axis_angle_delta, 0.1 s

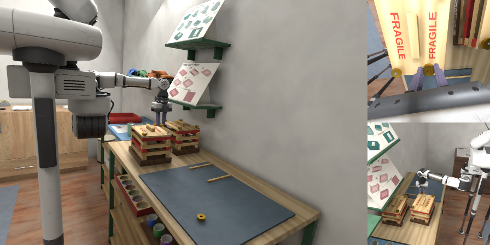R 650 250 222, 1 0 -100, 99 13 1, 27. Base. Camera 116 -753 490, 55 80 -21, 83 -55 9

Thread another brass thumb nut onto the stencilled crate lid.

position: -2.3 4.7 0.3; rotation: 0.00 0.00 1.00 17.5; gripper: 1.8
base: 0.0 0.0 0.0
